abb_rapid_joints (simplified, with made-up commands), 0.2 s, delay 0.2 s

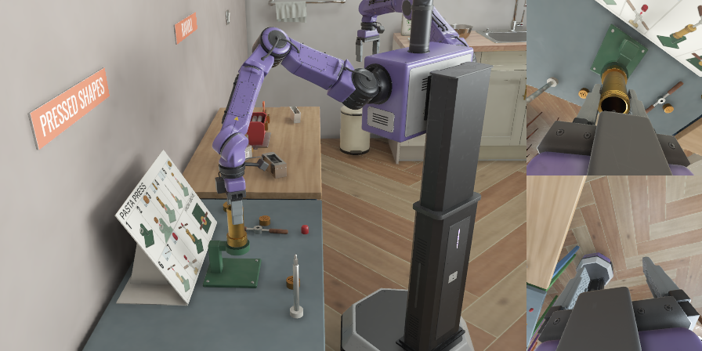R joints 132 9 -13 54 32 -93 12, 622 -387 377, 0 0 -100, 0 -100 0, 94. L joints 137 43 -84 96 69 -61 -40, 69 707 195, 0 0 -100, 92 -38 0, 45. Torso joints 803. Base. Camera -981 1351 873, 74 -53 -42, -59 -80 -4
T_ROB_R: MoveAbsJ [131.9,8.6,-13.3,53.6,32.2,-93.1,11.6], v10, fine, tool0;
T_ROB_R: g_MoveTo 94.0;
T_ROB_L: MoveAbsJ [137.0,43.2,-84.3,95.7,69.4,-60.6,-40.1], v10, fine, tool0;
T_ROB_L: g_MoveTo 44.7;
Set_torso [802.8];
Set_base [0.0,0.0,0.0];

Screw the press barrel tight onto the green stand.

T_ROB_R: MoveAbsJ [131.7,8.6,-13.3,53.4,32.2,-93.1,11.7], v10, fine, tool0;
T_ROB_L: MoveAbsJ [143.5,43.7,-84.8,95.6,61.5,-56.8,-92.2], v150, fine, tool0;
T_ROB_L: g_MoveTo 34.4;
